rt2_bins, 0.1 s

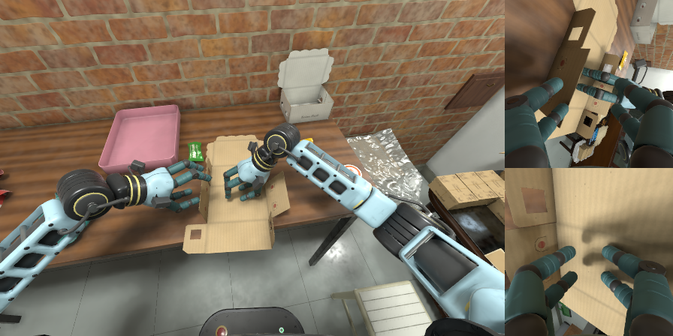R 454 35 27, -6 52 -85, 9 -84 -53, 30, tips 19 -23 131, 19 23 131, -19 23 131, -19 -23 131. L 421 126 111, 47 -64 -61, 36 -49 79, 60, tips 19 38 131, 19 -38 131, -19 -35 131, -19 38 131. Base. Head -2 52. Camera 126 -1 547, 62 -2 -78, -3 -100 0

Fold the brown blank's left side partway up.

0 128 128 128 128 128 128 156 128 128 128 128 128 128 128 128 128 128 128 128 128 123 127 128 128 128 116 128 128 128 128 128 128 128 128 128 128 128 128 128 128 128 128 128
